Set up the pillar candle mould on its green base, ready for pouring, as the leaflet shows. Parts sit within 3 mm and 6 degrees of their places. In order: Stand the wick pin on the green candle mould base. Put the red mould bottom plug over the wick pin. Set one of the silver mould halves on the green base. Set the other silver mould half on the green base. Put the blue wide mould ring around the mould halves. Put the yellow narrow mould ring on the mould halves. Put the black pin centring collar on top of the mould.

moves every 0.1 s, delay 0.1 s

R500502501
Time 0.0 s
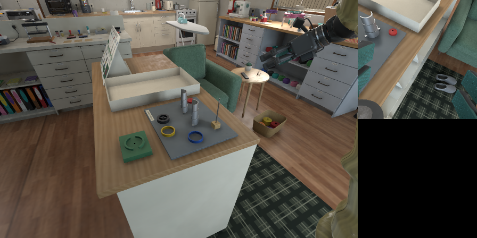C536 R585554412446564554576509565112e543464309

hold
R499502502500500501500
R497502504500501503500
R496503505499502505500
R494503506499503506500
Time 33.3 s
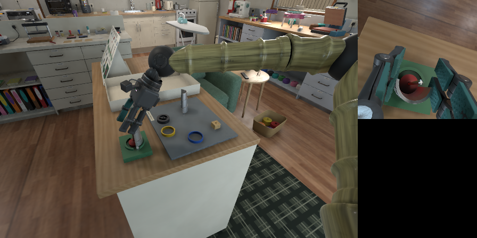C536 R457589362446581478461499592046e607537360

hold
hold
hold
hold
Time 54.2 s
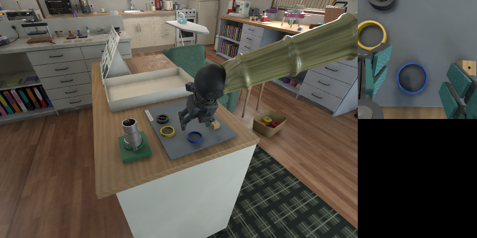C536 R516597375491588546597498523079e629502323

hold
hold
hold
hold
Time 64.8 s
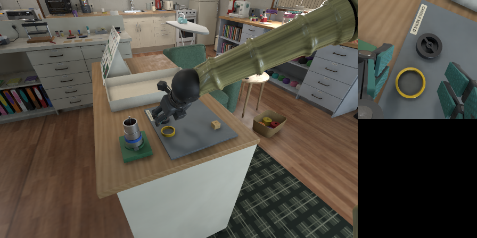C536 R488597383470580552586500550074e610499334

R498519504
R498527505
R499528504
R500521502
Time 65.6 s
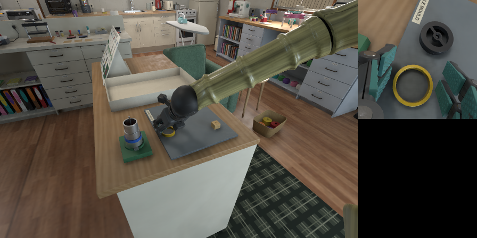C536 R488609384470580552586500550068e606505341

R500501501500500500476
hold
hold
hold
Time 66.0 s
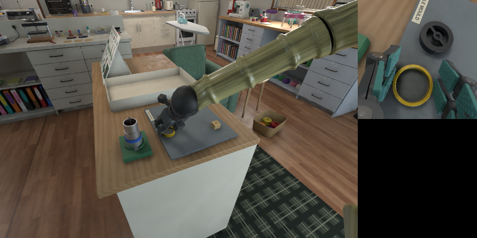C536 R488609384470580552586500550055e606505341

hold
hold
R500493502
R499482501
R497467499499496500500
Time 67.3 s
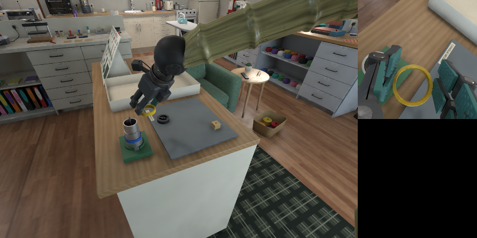C536 R467575371454580539564500577055e603492332

R474499485500492501500
R486513493500495501500
R495522498
R499519501
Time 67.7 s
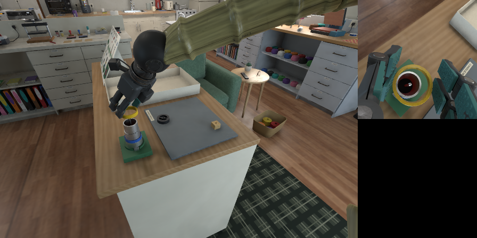C536 R457576365450580534556500583055e597492335

R500511501
R500505501
hold
hold
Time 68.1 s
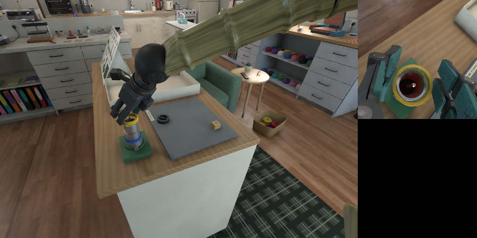C536 R457580365450580534556500583055e596493336

hold
R500503501
R500506502
R500507502
R500507501
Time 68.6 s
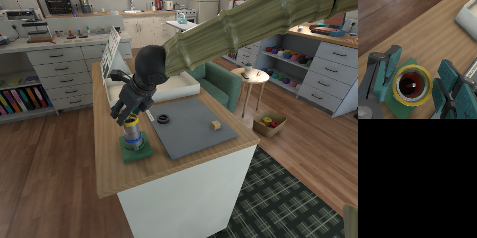C536 R457581365450580534556500583055e596493336

R500506501
R500506501500499500500
R500506501
R500507501
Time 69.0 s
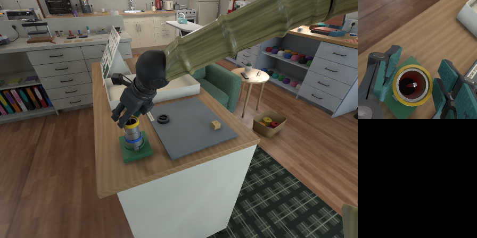C536 R457584365450580533555500583055e595494337

R499507501
R499507502
R500507502
R500507501
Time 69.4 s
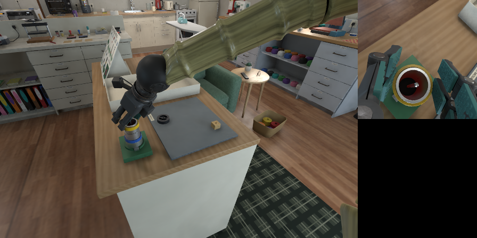C536 R457586365450580533555500583055e594494338

R500507501
R500507501
R500506501
R500506501
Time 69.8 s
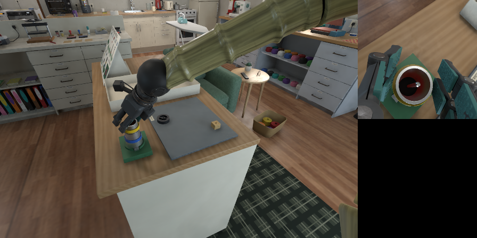C536 R457589365450580533555500583055e594494339

R500507501
hold
R500502502
hold
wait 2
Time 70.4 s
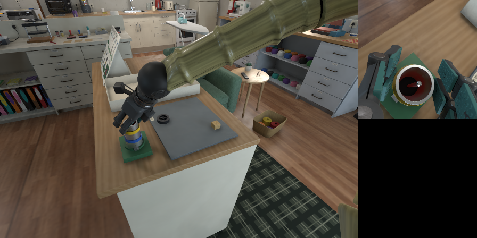C536 R457590365450580534555500583055e593495339

hold
hold
R500502501500500500516
hold
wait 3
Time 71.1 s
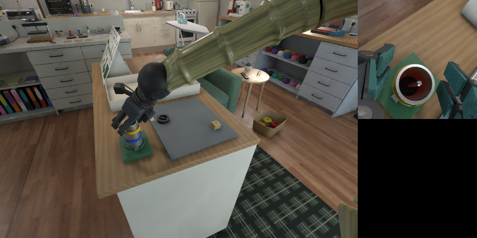C536 R457590365450580534555500583071e593495339

hold
R501493501
R504485499
R511479495500497500500
R517478494500494499504
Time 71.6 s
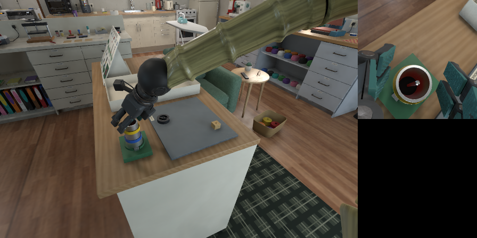C536 R459585364449580533555500584071e599494336

R521484504499490500500
R521493516499487500500
R519503530499484500500
R517508538500482500500
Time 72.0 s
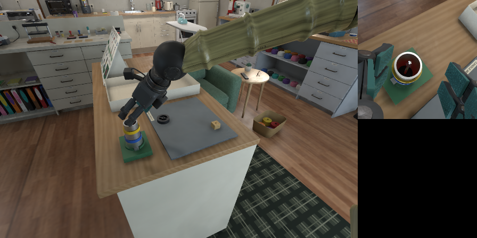C536 R467579367445580524540500592075e613507338

R518512544500481500500
R520514546500482500500
R519515547500482500500
R518514546500482500500
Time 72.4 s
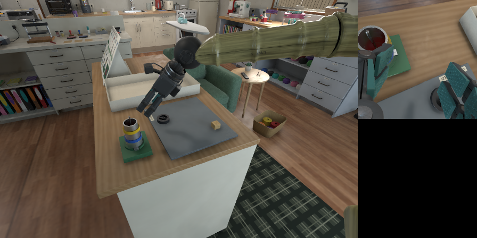C536 R475584385440580508513500599075e622529347

R516517541500484500500
R513520534500487500500
R508523521500493500500
R503523510
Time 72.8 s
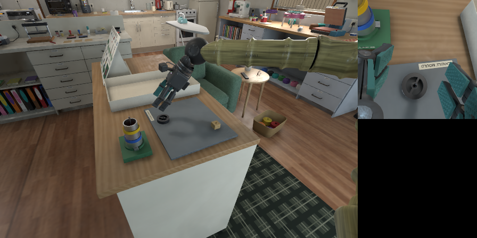C536 R482591401440580494490501600075e621542353

R500517503501500500500
R500510501
hold
hold
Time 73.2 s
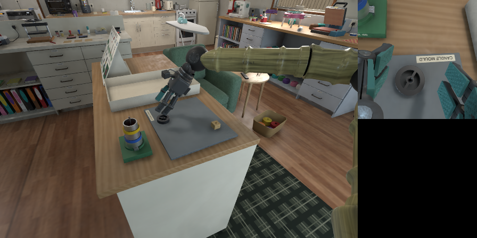C536 R482597402440580494490500599075e622544354

hold
R497510501500500500493
R495519500
R494525500
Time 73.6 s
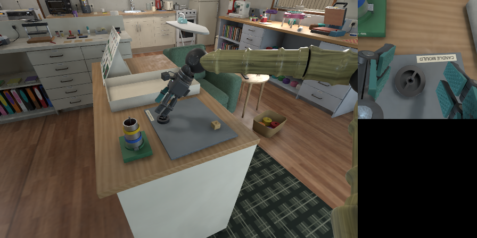C536 R481600402440580494490500599068e621545355

R495527500
R497521500
R499511501
hold
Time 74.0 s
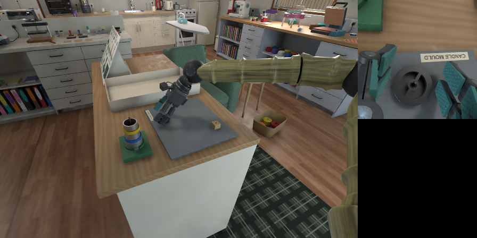C536 R479608401440580494490500599068e620548356

hold
R500502502500500499476
hold
hold
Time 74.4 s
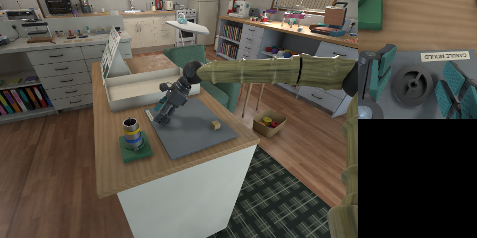C536 R480608402441580494490500599055e620547356

hold
hold
hold
R500494501
R499486501
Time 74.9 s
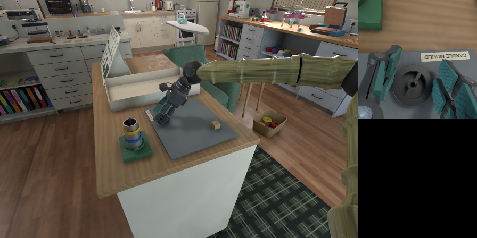C536 R480608401441580494490500599054e620547356

R496475496499505500500
R492468490499510500500
R488469483500514500500
R484475478500518500500
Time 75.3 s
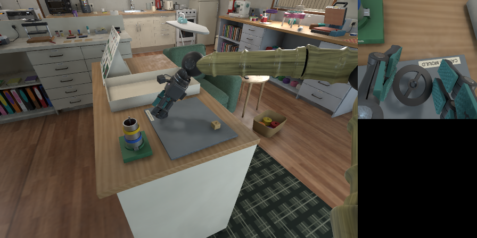C536 R477596398440580500500500600054e619537353

R482478475500519500500
R481478474500519500500
R481478473500520500500
R481478472500520500500
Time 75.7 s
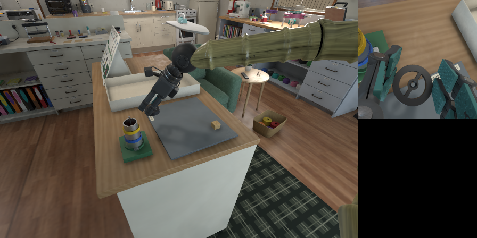C536 R469586386443580517529500596054e613515345

R481477472500519500500
R481477472499519500500
R481478473499519500500
R482480475500518499500
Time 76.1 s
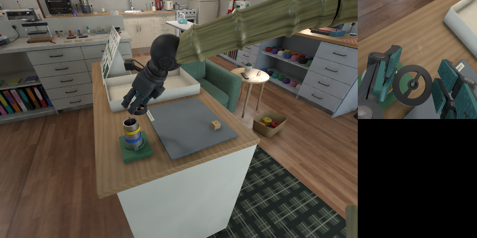C536 R461575374450580534556500583054e598491333

R485487479500515499500
R489496485499512500500
R494508492499507501500
R497516497
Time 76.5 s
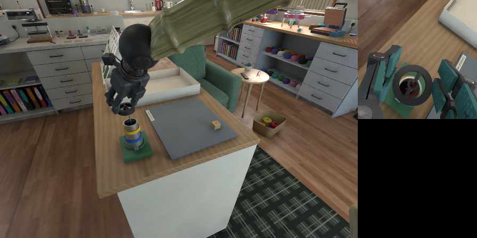C536 R455571365459580543572500569054e586479325

R499514500500501500500e497488485
R499509501e500488484
Re504491485
hold
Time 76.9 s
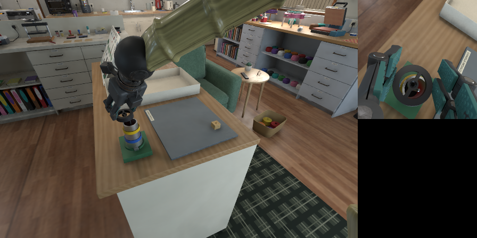C536 R455576364460580544574500568054e583478325

hold
hold
R500501501
R502502502
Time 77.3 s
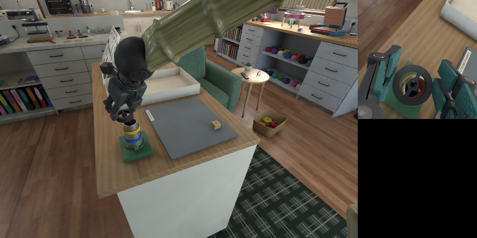C536 R455576364460580544574500568054e583478325

R505502503499501500500
R506501504499502500500
R505501504500502500500
R505502503500502500500
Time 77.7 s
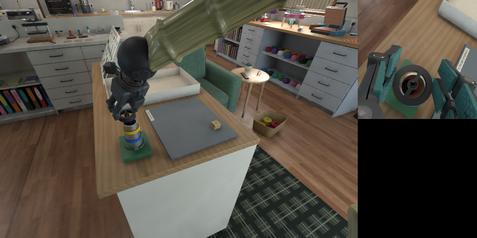C536 R457576365461580545575500566054e585478325

R504503503
R502505502
R500506502
R499507501
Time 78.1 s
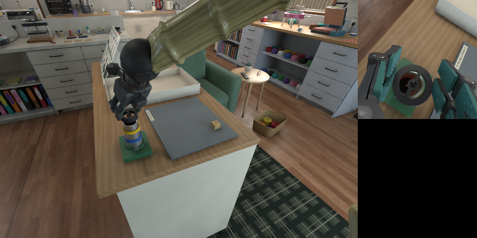C536 R458577366461580545576500565054e585478325

R499507501
R499507502
R499506502
R500506502
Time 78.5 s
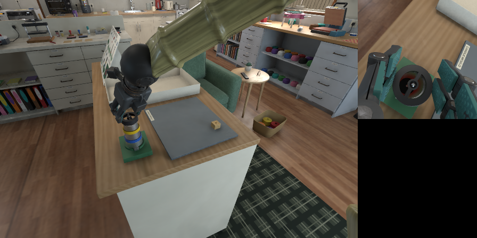C536 R458580366461580545576500565054e583479326

R500506501
R500507501
R500507501
R499507501
